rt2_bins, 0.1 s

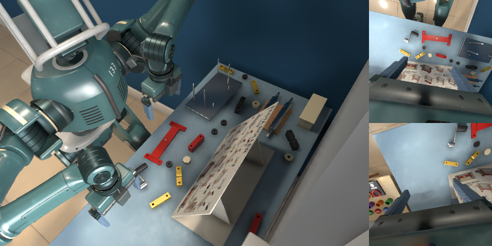R 363 -203 246, 0 0 -100, 0 100 0, 110. L 292 82 325, -9 1 -100, 4 100 0, 110. Base. Camera 698 -301 950, -40 45 -80, 81 59 -7

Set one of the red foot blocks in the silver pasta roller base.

0 128 128 128 128 128 128 0 133 133 120 129 137 125 0 128 128 128
